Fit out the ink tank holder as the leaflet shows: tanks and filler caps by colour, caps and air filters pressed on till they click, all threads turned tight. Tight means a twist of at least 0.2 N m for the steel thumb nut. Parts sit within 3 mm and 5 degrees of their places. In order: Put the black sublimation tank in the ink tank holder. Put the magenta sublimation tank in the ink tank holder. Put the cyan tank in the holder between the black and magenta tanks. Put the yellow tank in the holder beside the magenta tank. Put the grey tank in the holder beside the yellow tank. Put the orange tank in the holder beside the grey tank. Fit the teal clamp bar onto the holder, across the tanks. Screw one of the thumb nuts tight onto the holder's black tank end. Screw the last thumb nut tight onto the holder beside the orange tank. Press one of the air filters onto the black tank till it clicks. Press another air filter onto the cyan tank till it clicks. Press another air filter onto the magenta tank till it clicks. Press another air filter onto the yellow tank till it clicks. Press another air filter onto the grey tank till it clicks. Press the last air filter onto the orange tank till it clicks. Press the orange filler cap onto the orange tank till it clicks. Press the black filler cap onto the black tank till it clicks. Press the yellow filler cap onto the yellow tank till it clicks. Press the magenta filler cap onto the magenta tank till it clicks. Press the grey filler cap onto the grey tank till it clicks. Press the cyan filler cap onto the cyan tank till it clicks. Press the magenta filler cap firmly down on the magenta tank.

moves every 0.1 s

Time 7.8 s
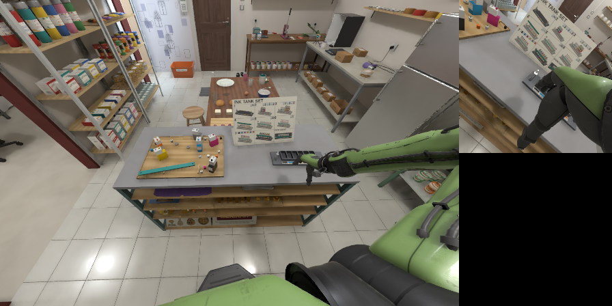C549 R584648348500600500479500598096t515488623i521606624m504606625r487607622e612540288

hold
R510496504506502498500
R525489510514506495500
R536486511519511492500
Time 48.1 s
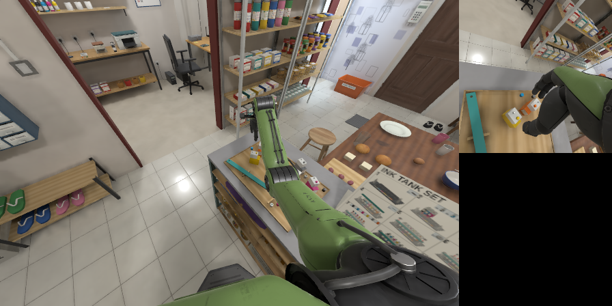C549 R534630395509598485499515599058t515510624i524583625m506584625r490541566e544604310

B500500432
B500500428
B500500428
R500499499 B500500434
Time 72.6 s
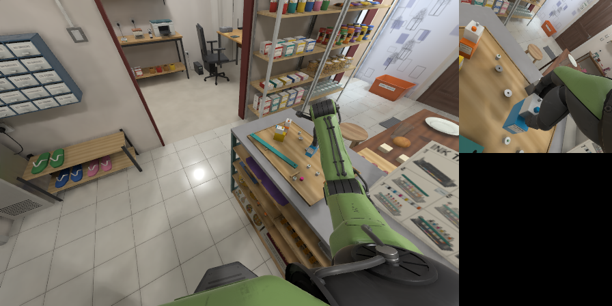C549 R602624377511598485571502570036t515522624i524573626m507573625r490543556e582603298

R443484507499480502500t502522494
R443485506500480502500t502521495
R442484506501481502500
R442484504502481502500t501520495i499490498m499490497
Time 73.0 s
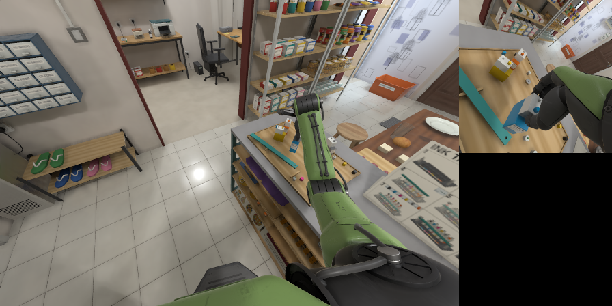C549 R578618380513598489548504588036t515522624i524573626m506573625r490543556e571607301

R444485504503481502500t501519495
R451487502503483502500
R461489502503487502500i499491498
R477493501
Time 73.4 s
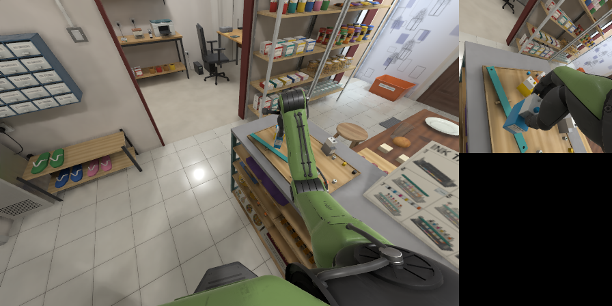C549 R558612381513599496525500597036t515522624i523573626m506573625r490543556e560609304

R491498500500498501500
R498500500t501521495i499490498
R500500500500500500500
R500499500
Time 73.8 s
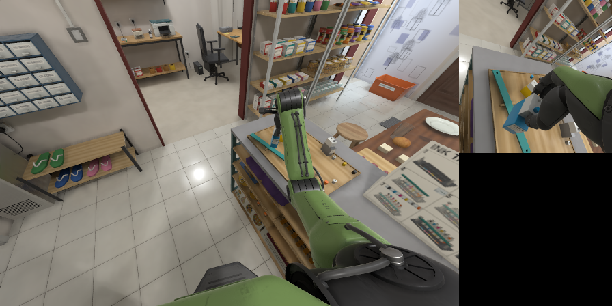C549 R556612381512599497524500597036t515522624i523573626m506573625r490543556e559609304

R500494500e500495500
R500486500e500487500
R500479500e500480500
R499478499e500479500
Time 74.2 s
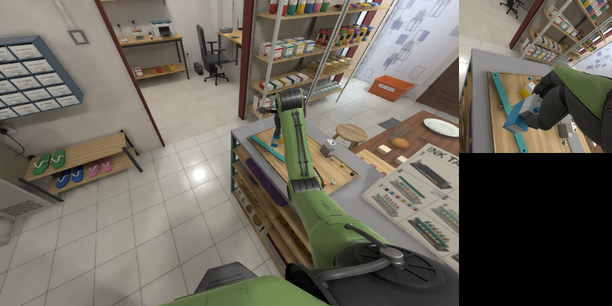C549 R556611382512599497524500597036t515522624i523573626m506573625r490543556e559609304

R499481499e500481499
R500489500e500488499
hold
hold
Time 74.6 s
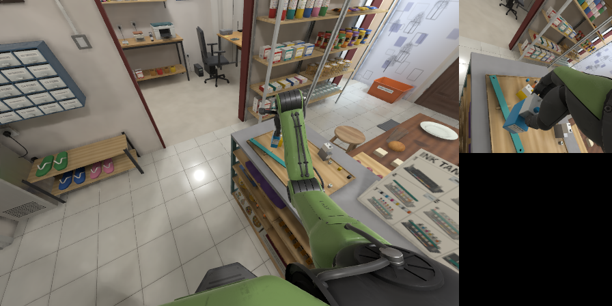C549 R556612382512599497524500597036t515522624i523573626m506573625r490543556e559609304

hold
hold
hold
R500499499 B500500499
B500500493
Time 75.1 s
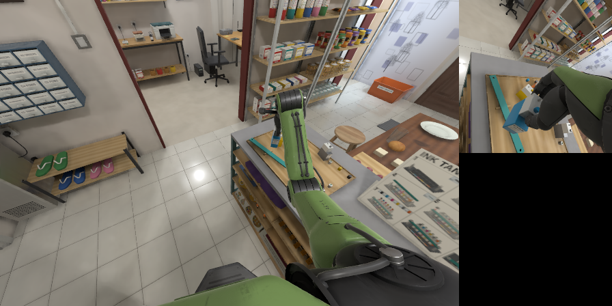C549 R556612382512599497524500597036t515522624i523573626m506573625r490543556e559609304

B500500484
B500500474
R501499499 B500500467
B500500459
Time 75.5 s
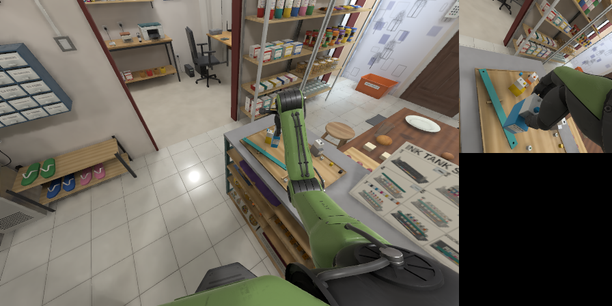C549 R556612381513599497524500597036t515522624i523573626m506573625r490543556e559609304

B500500452
B500500446
B500500440
R501499499 B500500434
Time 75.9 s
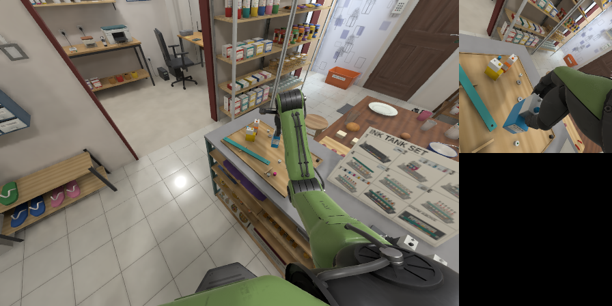C549 R556612381513599497524500597036t515522624i523573626m506573625r490543556e561609302

B500500428
B500500424
R500499500500500500500 B500500421
R500499500 B500500418
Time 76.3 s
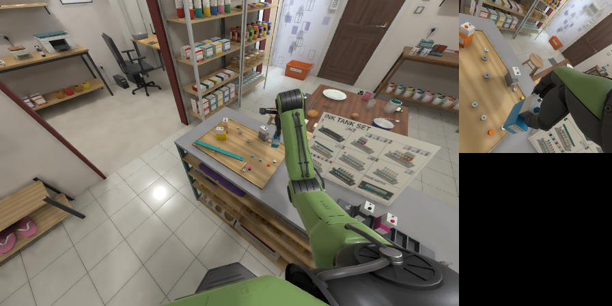C549 R556612381513599497524500597036t515522624i523573626m506573625r490543556e559609304

B500500416
Rt500521495 B500500415
B500500414
B500500414
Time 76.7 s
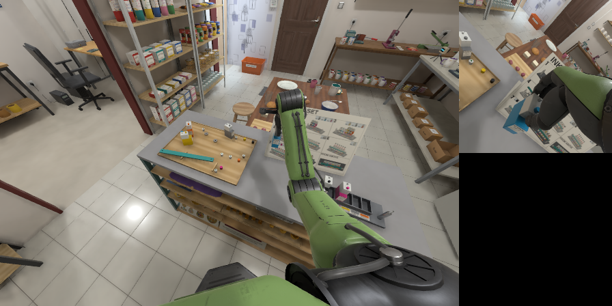C549 R556612381513599497524500597036t514522624i523573626m506573625r490543556e559609304

R500499499 B500500415
B500500418
B500500420
B500500424
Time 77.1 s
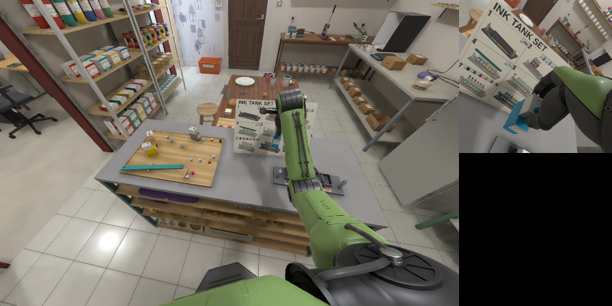C549 R556612381513599497524500597036t514522624i523573626m506573625r490543556e559609304

B500500428
Rt501520495m500490497 B500500434
B500500440
B500500446
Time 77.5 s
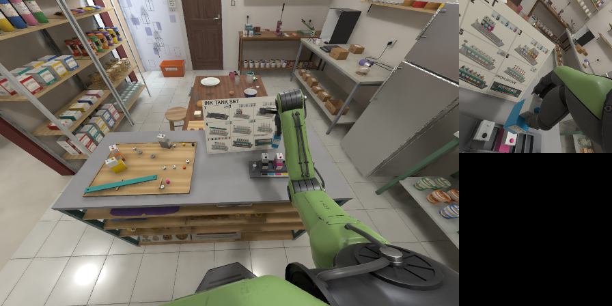C549 R556612381513599497524500597036t514522624i523573626m506573625r490543556e561609303

R499500500 B500500452
B500500459
B500500467
R499499500 B500500475
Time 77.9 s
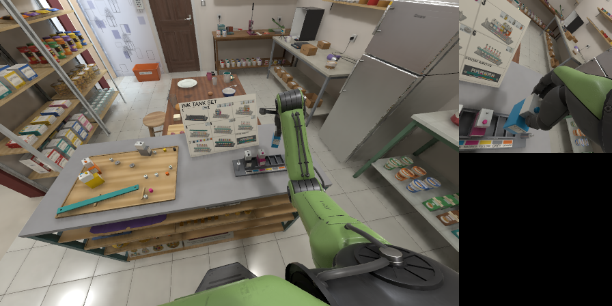C549 R556612381513599497524500597036t514522624i523573626m506573625r490543556e559609304

B500500483
R498499500 B500500491
hold
hold
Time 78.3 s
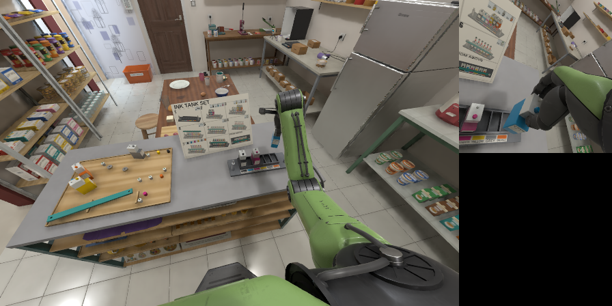C549 R556612381512599497524500597036t514522624i523573626m506573625r490543556e559609304

R497500500500499500500
R483502499500494500500
R467506498500488501500t502520495
R453511497500483501500
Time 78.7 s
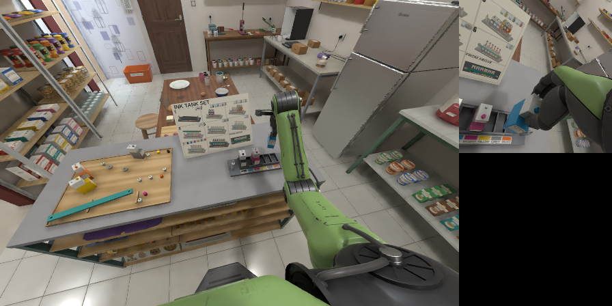C549 R551613381512599497518500598036t514522624i523573626m506573625r490543556e554611303

R447515496500480500500
R448520495500479500500
R455525495500481499500
R475530497500488499500
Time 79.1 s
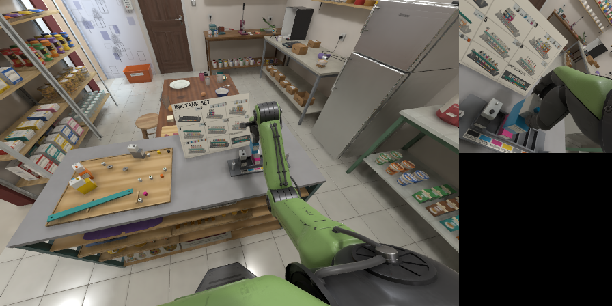C549 R529622380513599501486501599036t515522624i523573626m506573625r490543556e542617299

R493533498
R502534499
R501534499501501501500
R500528500
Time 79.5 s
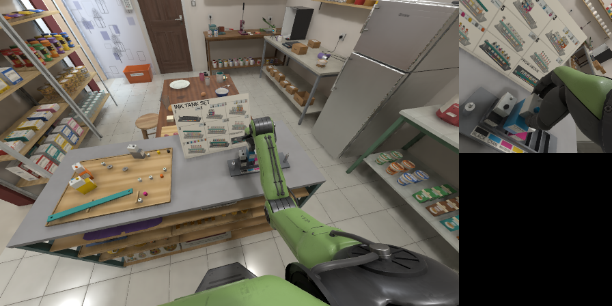C549 R527636379513599502483500599036t515522624i523573626m506573625r490543556e542622292

R499520500
R499510500500500500500
R500504499
hold
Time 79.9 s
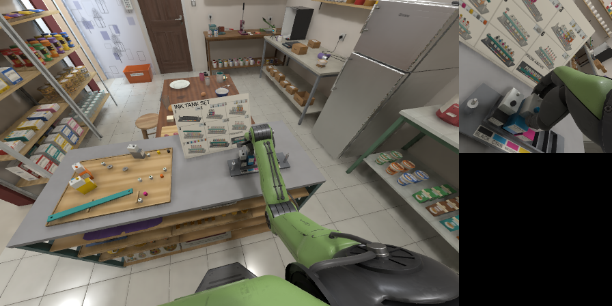C549 R527642379513599502483500599036t515522624i523573626m506573625r490543556e542624290

hold
hold
hold
R499500500501499500500
R499501500
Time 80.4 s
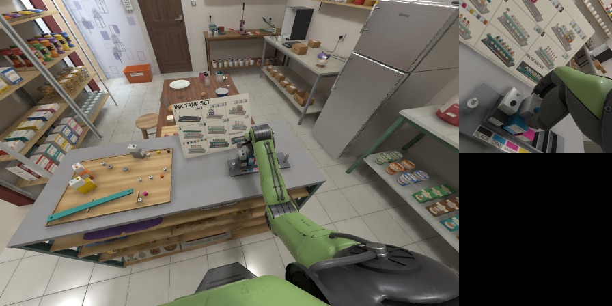C549 R527642379513599503482499598036t515522624i523573626m506573625r490543556e542624290

R499501499501499500500
hold
R499502500
R499503500
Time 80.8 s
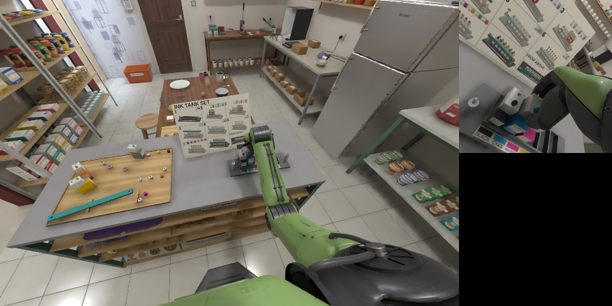C549 R527643379513599504482499598036t515522624i523573626m506573625r490543556e542624289

R500505500
R500504500
R500503499
hold
